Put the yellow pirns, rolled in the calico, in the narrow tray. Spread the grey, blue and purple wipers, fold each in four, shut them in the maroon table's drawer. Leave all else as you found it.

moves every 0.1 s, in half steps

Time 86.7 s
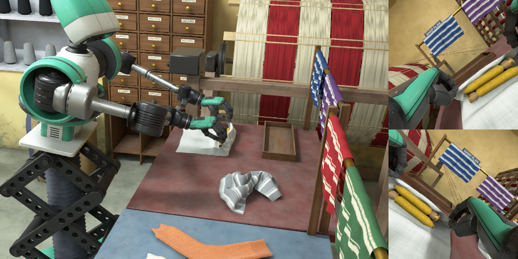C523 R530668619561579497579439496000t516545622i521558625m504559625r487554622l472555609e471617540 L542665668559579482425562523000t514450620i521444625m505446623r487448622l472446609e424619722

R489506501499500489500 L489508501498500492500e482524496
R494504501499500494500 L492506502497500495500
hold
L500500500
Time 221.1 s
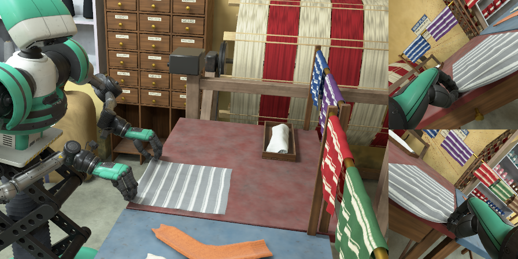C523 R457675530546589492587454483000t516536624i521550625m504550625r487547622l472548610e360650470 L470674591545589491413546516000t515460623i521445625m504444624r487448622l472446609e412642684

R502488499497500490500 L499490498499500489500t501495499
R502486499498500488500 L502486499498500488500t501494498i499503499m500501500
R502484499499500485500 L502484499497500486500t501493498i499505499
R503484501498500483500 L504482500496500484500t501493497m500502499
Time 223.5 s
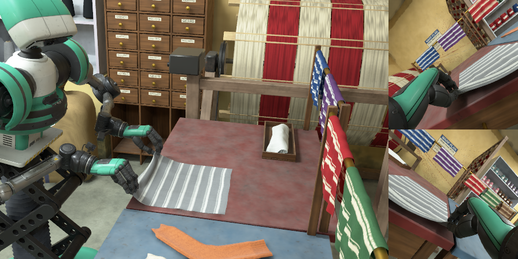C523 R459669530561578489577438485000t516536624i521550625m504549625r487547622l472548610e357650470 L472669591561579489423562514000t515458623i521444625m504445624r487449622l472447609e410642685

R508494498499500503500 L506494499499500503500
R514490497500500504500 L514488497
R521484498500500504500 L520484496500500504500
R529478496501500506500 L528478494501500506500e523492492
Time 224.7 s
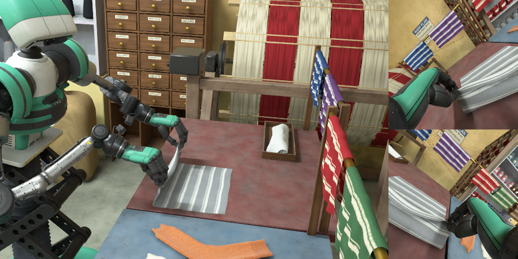C523 R482659525544589492588455483000t516536624i521550625m504549625r487547622l472548610e379652474 L494658586544589492412545516000t515458623i521444625m504445624r487449622l472447609e425640676

R561490488503500519500 L561488490503500519500
R561494488503500519500 L561492490503500519500e539488468
R561498490505500518500 L560498489502500517500e538486466
R560504489505500518500 L560504489503500519500
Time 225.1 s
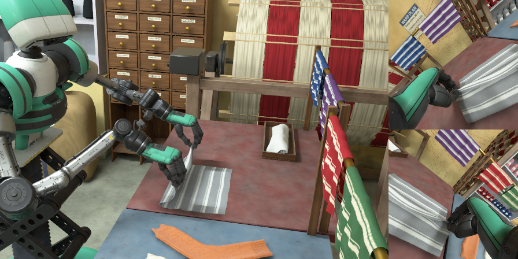C523 R494659523531595494593468482000t516536624i521550625m504549625r487547622l472548610e392650479 L506657584532595494407533517000t515458623i521444625m504445624r487449622l472447609e433638669

R558510489505500518500 L558510489503500519500
R555514489502500517500 L558512489503500519500
R555516489502500517500 L556516490502500517500
R553516490504500516500 L553518492502500517500
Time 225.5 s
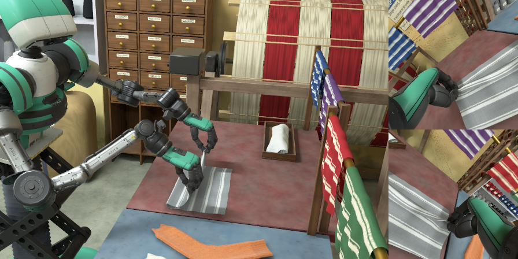C523 R505662521519598496596481482000t516536624i521550625m504549625r487547622l472548610e402647484 L517660582519598496403519518000t515458623i521444625m504445624r487449622l472447609e439637661

R552518491504500516500e545478521 L550522491502500517500
R546520493503500514500 L545522492503500514500
R542522494502500512500 L541522492502500512500
R535520493503500510500 L536522495501500511500
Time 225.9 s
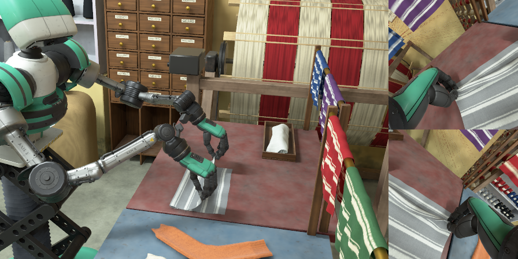C523 R514667519508600498598492482000t516536624i521550625m504549625r487547622l472548610e411643489 L526665580508600498402508518000t515458623i521444625m504445624r487449622l472447609e444635652

R530520493502500508500 L532522496501500511500
R527522495502500508500 L525522496502500508500
R522522495501500506500 L520520496501500506500
R519520497501500506500 L517520498500500504500
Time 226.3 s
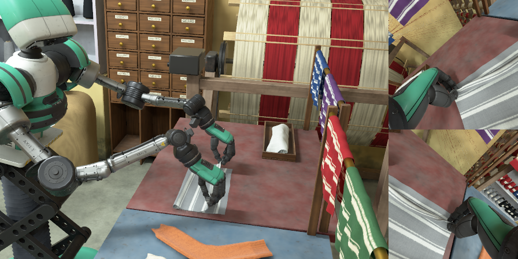C523 R519671518503600500598497482000t516536624i521550625m504549625r487547622l472548610e415641493 L531670579502600499402502518000t515458623i521444625m504445624r487449622l472447609e447634646

R514514497 L515516499502500504500
R509510500501500502500 L511508499
R506506499 L505504497501500502500
L502502499
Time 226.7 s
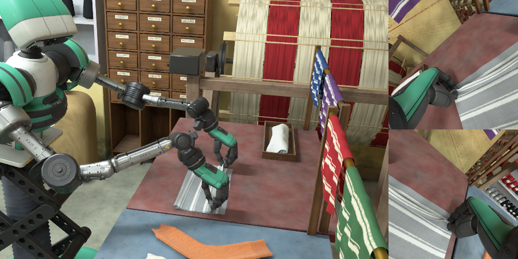C523 R521673518501600500598499482000t516536624i521550625m504549625r487547622l472548610e417640494 L533672579500600500402500519000t514458623i521444625m504445624r487449622l472447609e447633643

hold
hold
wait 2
R500500500499500503500
L502500499
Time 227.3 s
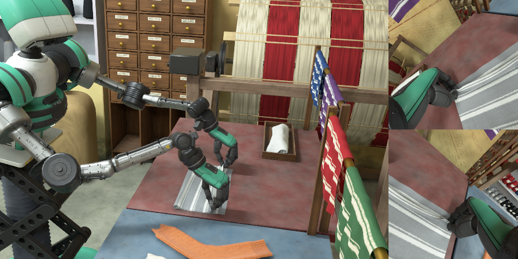C523 R521673518500600500598500482000t516536624i521550625m504549625r487547622l472548610e417640495 L533672579500600500402500518000t515458623i521444625m504445624r487449622l472447609e447633643

R502502499501500502500 L503502501501500502500
R504504498501500502500 L504504500
R506506499500500504500 L506506499500500504500
R506506499500500504500 L505506497500500504500
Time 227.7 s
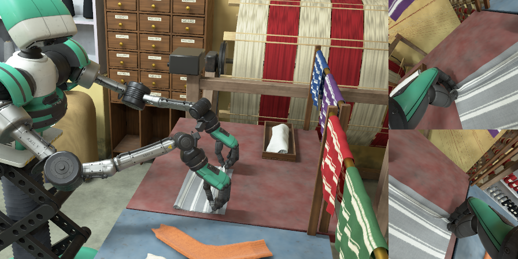C523 R522674518498600500598502482000t516536624i521550625m504549625r487547622l472548610e418639496 L534673579497600500402497518000t514458623i521444625m504445624r487449622l472447609e448633641

R506506499500500504500 L506504499500500504500
R506504499502500504500 L504504500500500504500
L504502500
R502502499 L502502499
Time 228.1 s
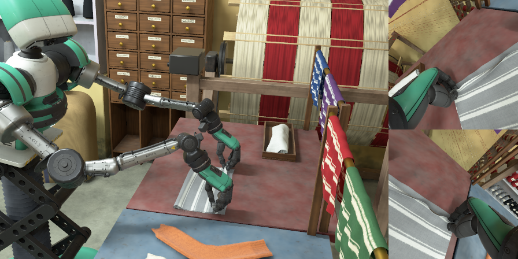C523 R523675518496600501598504482000t516536624i521550625m504549625r487547622l472548610e420638497 L535674579495600500402495518000t515458623i521444625m504445624r487449622l472447609e449632639

hold
hold
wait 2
R500500500 L502500499
R502500499t500511497i500495498m500498499r500502500l500502500 Lt501495499i500504499r500499500l500499500
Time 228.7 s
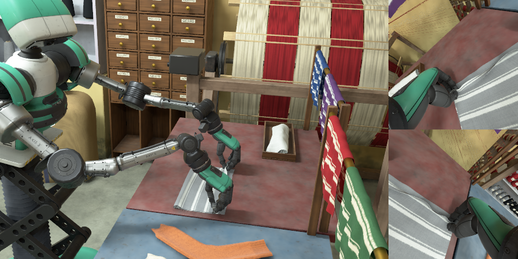C523 R523676518496600501598504482000t516536624i521550625m504549625r487547622l472548610e420638497 L535674578495600500402495518000t515458623i521444625m504445624r487449622l472447609e449632639

R504498500t500503499i500503500m500506500r500507500l500508500 L504498500t501503501i500499500m500497501r500494500l500494501
Rt499503500i500505500r500509500l500509500 Lt501507501i500497500m500496501r500492500l500494500
R503498501t499495500i500510500m500511500r500514501l500511500 L504498500t500513501i500492500m500491501r500488500l500492500
R502500499t499498500i500507500m500505500r500505500l500505500 Lt500507501i500497500m500498500r500496500
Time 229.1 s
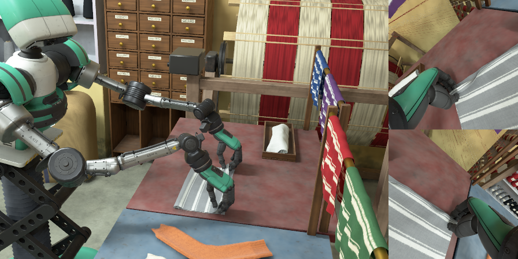C523 R524676518496600501598504482007t515536624i521557625m504558625r487559622l472559609e421637498 L536674578495600500402495518012t515466624i521439625m504439625r487439621l472440609e449632638

R504500498t500493500i500508500m500508500r500507500l500508500 L504498498t500508501i500494500m500494500r500494500l500492500
R504500498t500499500i500502500m500502500r500501499l500503500 L504500500t500503500i500498500m500498500r500498500l500495500
R504498500t500493500i500506500m500507500r500507500l501507500 Lt500507500i500492500m500492500r500492500l500491500
Rt500491500i500509500m500509500r500509500l501508500 L503500501t500507500i500493500m500493500r500493500l500493500
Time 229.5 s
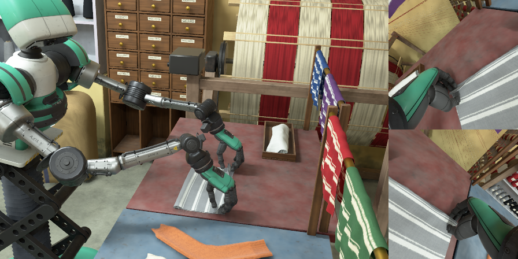C523 R525676517496600501598504482018t515530624i521563625m504564625r487564622l472565610e421637498 L537674578495600500402495518024t515473624i521434625m504434625r487433622l472431609e449631637

R503498501r500509500l500508500 L502498499
Rl500506500
hold
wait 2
R498496501 L500496500t500505500i500495500m500495500r500494500l500494500
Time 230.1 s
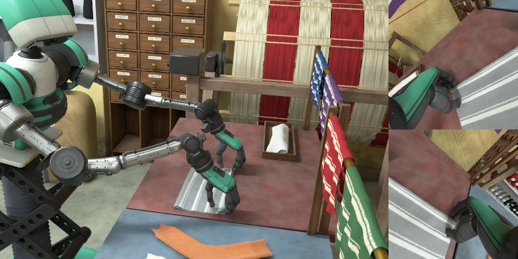C523 R525676517496600501598504482032t515524624i521570625m504570625r487571622l473573610e421636499 L537674578495600500402495518032t515477624i521430625m504429625r487429621l472428609e449631637

R498494501 L500492500t500509500i500491500m500491500r500491500l500492500
R499490498 L500484500l500492500
R499486498 L498478501
R500478500 L495472503500508500500
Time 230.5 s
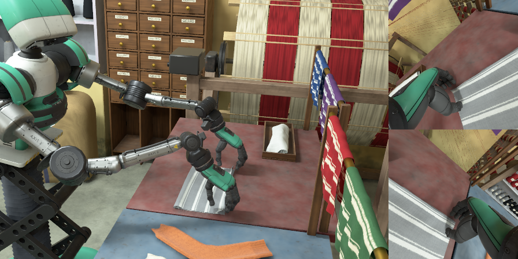C523 R525674517496600501598504482032t515524624i521570625m504570625r487571622l473573610e421636498 L537671578495600500402495519049t515485624i521421625m504421625r487421621l472419609e450630637

R498470501 L492468502499518498500e502490524
R498460501498500496500 L488472504498526496500
R498452501499500494500 L487480505497532495500
R498442501498500488500 L486486508497534495500
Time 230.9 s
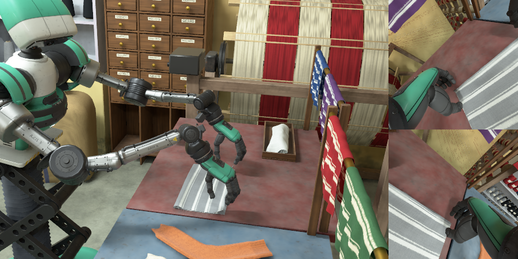C523 R525667517498600501598502482032t515524624i521570625m504570625r487571622l473573610e422635497 L535666579498600500406498534050t515485624i521421625m504420625r487421621l472419609e449629643

R498434501496500484500 L486486508497536495500
R496430502497500481500 L485486506495536496500
R498428501496500480500e492492477 L485488506495536496500
R498430501496500480500 L485490506495536496500
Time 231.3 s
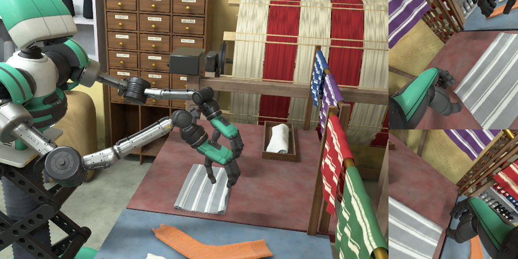C523 R525653517511599498598489482032t515524624i521570625m504570625r487571622l473573610e420634493 L532664580501600498418502557050t515486624i521421625m504420625r487421621l472419609e448630649

R498428501496500480500 L486490503496536497500
R496430502496500480500 L488492504498536496500
R496430502496500480500 L488496504499536498500
R498430501496500480500 L488498504497536499500
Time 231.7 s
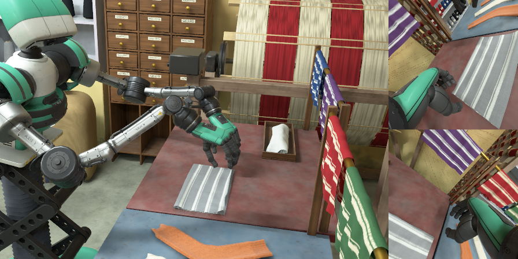C523 R525639518525597495595474482032t515524624i521570625m504570625r487571622l473573610e419633490 L530662581503600496435505576050t515486624i521421625m504420625r487421621l472419609e447630651

R498428501498500479500 L488500504498536501500
R498430501498500479500 L488502504500536500500
R496430502496500480500 L490502503500536500500
R498430501496500480500 L490502503500536500500
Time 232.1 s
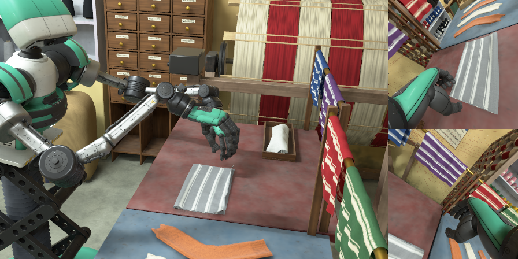C523 R525624518539592493590460483032t515524624i521570625m504570625r487571622l473573610e419631489 L527663581503600495456506590050t515486624i521421625m504420625r487421621l472419609e448630650

R498430501496500480500 L490502503500536500500
R498430501496500480500e502484490 L490502503500536500500
R496430502496500480500 L489502501498536501500
R498430501496500480500 L490500503500536500500
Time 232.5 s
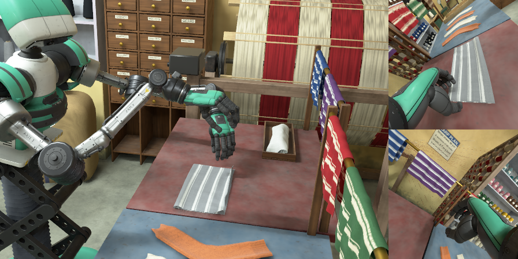C523 R526610518552585490583447484032t515524624i521570625m504570625r487571622l473573610e420628487 L526663582501600494480506598050t515486624i521421625m504420625r487421621l472419609e449628646

R498432501496500480500 L488502504500536500500
R499432503498500479500 L490502503500534500500
R497434504498500479500 L489502501501532502500
R498444501497500481500 L492502502501528502500
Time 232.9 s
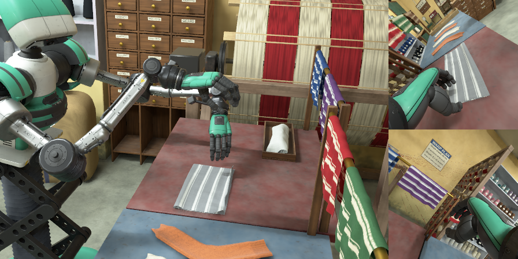C523 R526595518564576488575435486032t515524624i521570625m504570625r487571622l473573610e421626487 L523664582500600494504506600050t515486624i521421625m504420625r487421621l472419609e452624641

R498456501497500486500 L492500502500524500500
R498468501497500490500 L495500503500518500500
R498480501499500494500 L498500501500510500500
R500490500 L500500500500504500500
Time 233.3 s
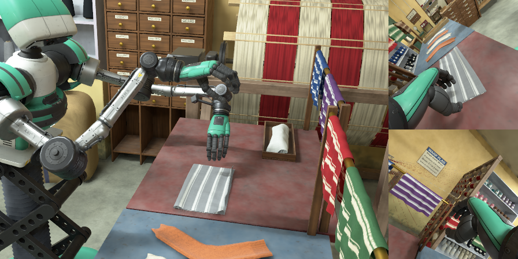C523 R526588518570571487569429487032t515524624i521570625m504570625r487571622l473573610e422625487 L522664583499600494518506598050t515486624i521421625m504420625r487421621l472419609e453622637

hold
hold
hold
L498500501
L496500500 B501500500
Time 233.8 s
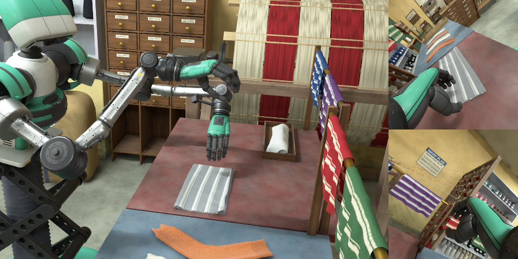C523 R526588518570570487569429487032t515524624i521570625m504570625r487571622l473573610e422624487 L522664583499600494518506598050t515486624i521421625m504420625r487421621l472419609e453622637

L493500499 B503501500
L490498498 B505501500
L489500501 B506502500
L487502500 B507502500
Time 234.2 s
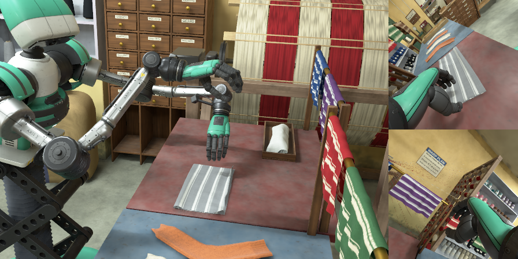C523 R528588518570570487569429487032t515524624i521570625m504570625r487571622l473573610e423624487 L522664583499600495518506598050t515486624i521421625m504420625r487421621l472419609e454624639

L483500498 B508503500
L478498498 B510503500
L476498497e492512527 B511503500
L475500495 B512503500
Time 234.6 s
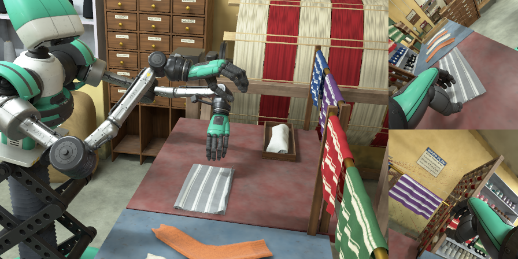C523 R532588519570570487569429487032t515524624i521570625m504570625r487571622l473573610e427624488 L522664583500600494518506598050t515486624i521421625m504420625r487421621l472419609e456627644

R500500500 L473502496 B513504500
L469500496 B515505500
L468500499 B515505500
L470500498 B516505500
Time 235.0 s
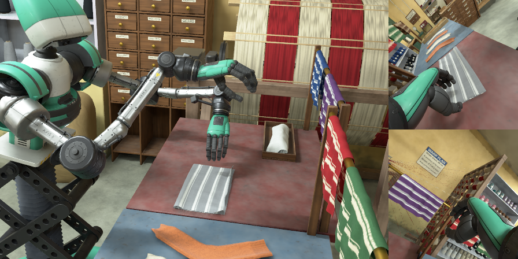C523 R538588520570570487569429487032t515524624i521570625m504570625r487571622l473573610e433624488 L522664583500600494518506598050t515486624i521421625m504420625r487421621l472419609e459630650

L466500496 B516505500
L466498496 B517505500
L464500496 B517505500
L464498496 B518505500
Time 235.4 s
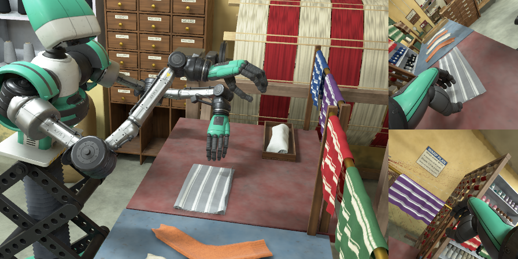C523 R545588520570570487569429487032t515524624i521570625m504570625r487571622l473573610e440625489 L522664583500600494518506598050t515486624i521421625m504420625r487421621l472419609e463633656

L464500496 B517505500
L466500496 B517505500
L466500496 B517505500
L466498496 B517505500
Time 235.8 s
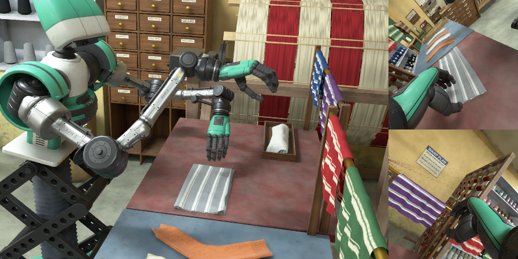C523 R553588521570570487569429487032t515524624i521570625m504570625r487571622l473573610e448625490 L522664583500600494518506598050t515486624i521421625m504420625r487421621l472419609e468635660

L467500497 B516504500
L469500496 B515504500
L469500496 B514504500
L471498497 B513504500
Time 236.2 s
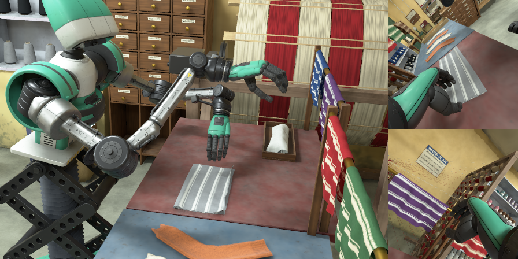C523 R559588522570570487569429487032t515524624i521570625m504570625r487571622l473573610e454625490 L522664582499600494518506598050t515486624i521421625m504420625r487421621l472419609e472637664

L474498498 B513504500
L478498498 B512504500
L480500497 B510503500
L481500499 B508502500
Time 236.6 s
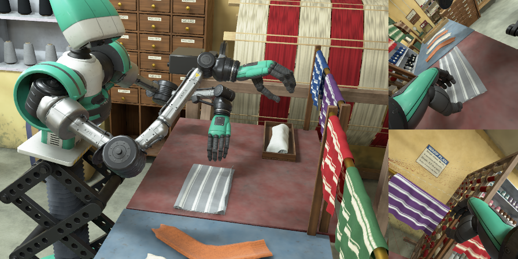C523 R564588522570571487569429487032t515524624i521570625m504570625r487571622l473573610e459625491 L523665583499600494518506598050t515486624i521421625m504420625r487421621l472419609e475638667

L480498497 B507502500
L486498499 B506502500
L491500500 B505502500
L496500500 B504501500
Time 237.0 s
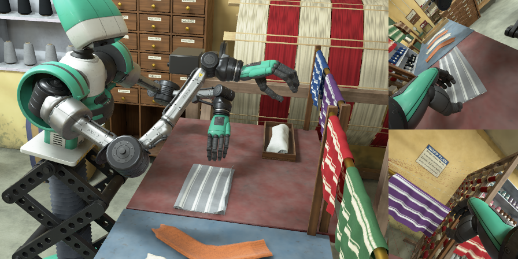C523 R566588523570570487569429487032t515524624i521570625m504570625r487571622l473573610e462624491 L523664583499600494518506598050t515486624i521421625m504420625r487421621l472419609e476638668

L496500500
hold
L497498499
hold
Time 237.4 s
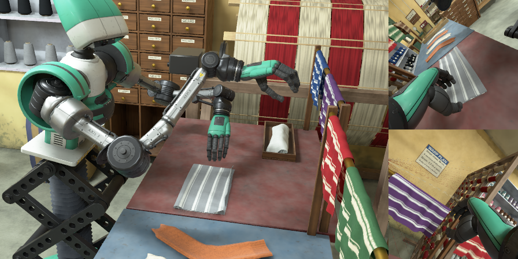C523 R566588522570570487569429487032t515524624i521570625m504570625r487571622l473573610e462624491 L523664582499600494518506598050t515486624i521421625m504420625r487421621l472419609e477638669

hold
hold
hold
hold
L500502500
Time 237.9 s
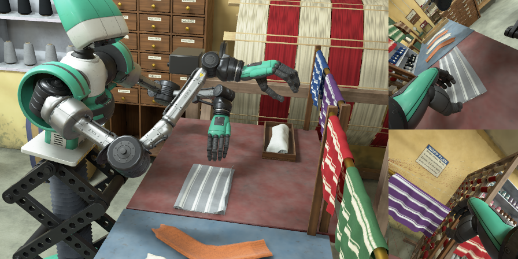C523 R566588522570570487569429487032t515524624i521570625m504570625r487571622l473573610e462625491 L523664583499600494518506598050t515486624i521421625m504420625r487421621l472419609e477638668

L499506498
L501514497498502501500
L500520496496504502500
L500528496496506502500
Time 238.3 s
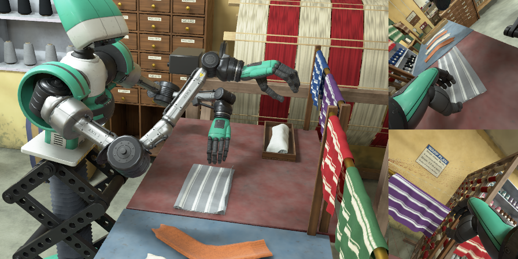C523 R566588522570570487569429487032t515524624i521570625m504570625r487571622l473573610e462625491 L523668582498600493520507598050t515486624i521421625m504420625r487421621l472419609e476639668

L500530496
L500528496497502499500
L501524497497502499500
L500520500
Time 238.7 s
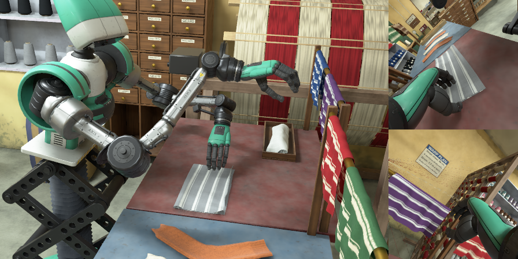C523 R566588522570570487569429487032t515524624i521570625m504570625r487571622l473573610e462625491 L523673581498600491522509597050t515486624i521421625m504420625r487421621l472419609e475641667

L500516500
L500512500
L500510500
L500506500
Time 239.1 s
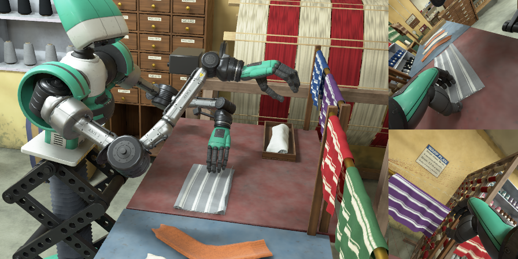C523 R566588522570570487569429487032t515524624i521570625m504570625r487571622l473573610e462624491 L523675581498600491522509597050t515486624i521421625m504420625r487421621l472419609e475642667

L498506501
hold
hold
L499506498t500497500i500501500r500502500l500502500
L498506496t501493500i500503500m500501500r500504500l500504500
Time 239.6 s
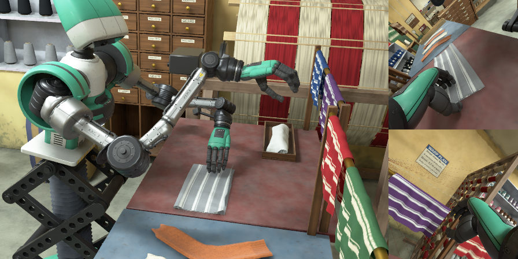C523 R566588522570570487569429487032t515524624i521570625m504570625r487571622l473573610e462625491 L523675581499600492522508597050t515486624i521421625m504420625r487421621l472420609e475642667

L497506495t501488499i500506500m500503500r500504500
L498506492i500504500r500504500l500504500
L497506490t501485497i500506499m500504499r500503500l500503500
Lt500491499m500504500r500504500l500504500
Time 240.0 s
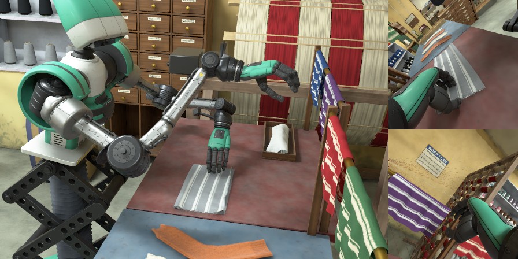C523 R566588522570570487569429487032t515524624i521570625m504570625r487571622l473573610e462625491 L523676580498600492522508597033t516473623i521428625m504424625r487426622l472424609e475642666

L496504493t500491498i500505499m500504499r500504500l500504500
L497502495t500497500m500503500r500504500l500504500
L496502493t500494499i500504500m500504500r500504500l500504500
L499502494t500494499i499504500m500504500r500503500
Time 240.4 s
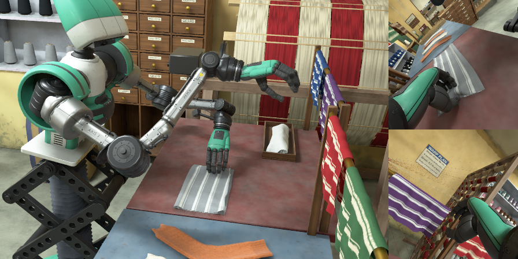C523 R566588522570570487569429487032t515524624i521570625m504570625r487571622l473573610e462624491 L523676579498600491522509597022t516468622i521432624m504429625r487431621l472429609e475643665

Li499504500r500503500l501502500
Lt500495499i500504499m500503499r500503500l501503500
Lt500496500i500504500m500503500r500503500l500503500
Lm500503500r500503500l500503500
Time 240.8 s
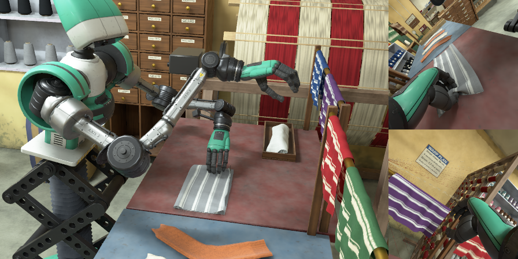C523 R566588522570570487569429487032t515524624i521570625m504570625r487571622l473573610e462624491 L523676578498600491522509597012t516462621i521437624m504433624r488435621l472433609e475643665

Lt500499500l500503500
Lt500501501m500502500r500503500l500503500
Lt500504501r500503500l500503500
hold
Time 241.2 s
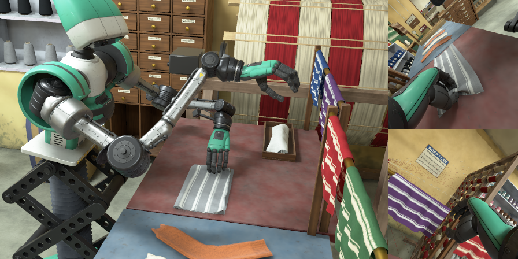C523 R566588522570570487569429487032t515524624i521570625m504570625r487571622l473573610e462624491 L523676578498600491522509597012t516463622i521438624m504435624r488438622l472436609e475643665

Lt500500501i500501500m500501500l500502500
L499502498t500498500i500502500m500502500r500501500
L498504496t500494499i500504499
Lt500493498i500505499m500503500r500502500l500501500
L498504496m500503500l500501500
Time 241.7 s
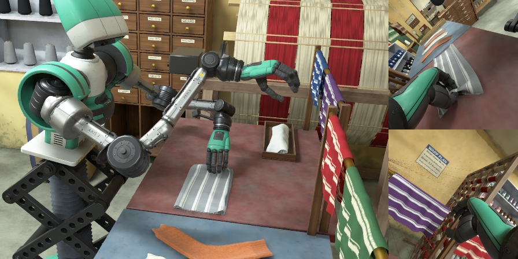C523 R566588522570570487569429487032t515524624i521570625m504570625r487571622l473573610e462625491 L522676578498600491522509597005t516459622i521440624m504437624r488440622l472438609e475643665

Lt500495499r500502500l500502500
Li500504499m500502500r500502500
Lt501497499l500502500
Lt500498500i500502500r500502500
Lt500501500
Lt500497499i500503499m500502500
Lt501494498i500505499m500503500r500501500l500501500
Lt501493498
hold
Lt501493497i500505498m500503499r500502500l501501500
Lt501492497
Ll500501500
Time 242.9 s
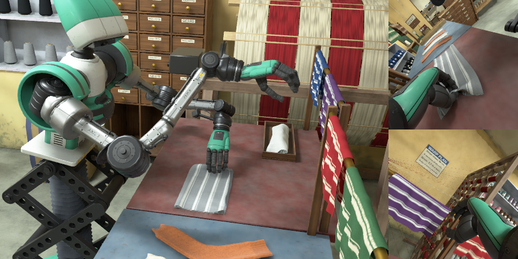C523 R566588522570570487569429487032t515524624i521570625m504570625r487571622l473573610e462625491 L522676577498600491522509597003t516459622i521442624m504440625r487444622l473442609e475643665

Lm500503499
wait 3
L500502500
L500498500
L500494500
L500488500
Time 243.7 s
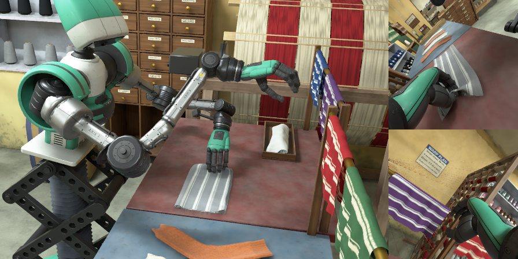C523 R566588522570570487569429487032t515524624i521570625m504570625r487571622l473573610e462625491 L522676578498600491522509597002t516458622i521442624m504441624r487444622l472442609e475643665

L500484500
L500480500496500502500
L499476498492500502500
L499474498488500502500
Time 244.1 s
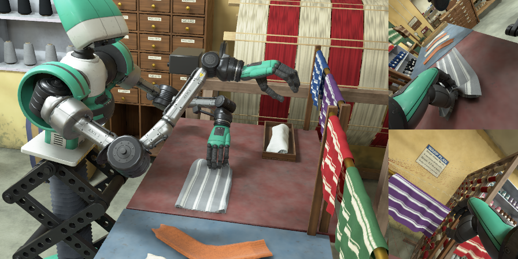C523 R566588522570570487569429487032t515524624i521570625m504570625r487571622l473573610e462624491 L522671577497599488522512597001t516457622i521442624m504441625r487445622l472442609e476642665

L498474496488500502500
L498474496486500503500
L500474496486500503500
L500480496488500504500
